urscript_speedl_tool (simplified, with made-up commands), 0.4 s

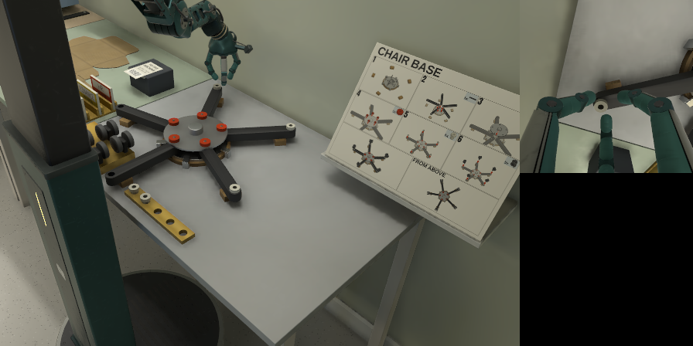R -96 761 1494, 0 100 0, -80 0 -60, 37, tips 0 -27 152, 23 14 152, -23 13 152. Base. Camera 1640, 2 61 79, 100 -4 0

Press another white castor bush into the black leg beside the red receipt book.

speedl(in_tool([0.004, -0.002, 0.001, 0.00, 0.00, 0.00]), a=5)
rq_move(192)
set_thumb([0.000, 0.000, 0.000])
set_index([0.000, 0.000, 0.000])
set_middle([0.000, 0.000, 0.000])
set_base([-0.086, 0.007, -0.404])
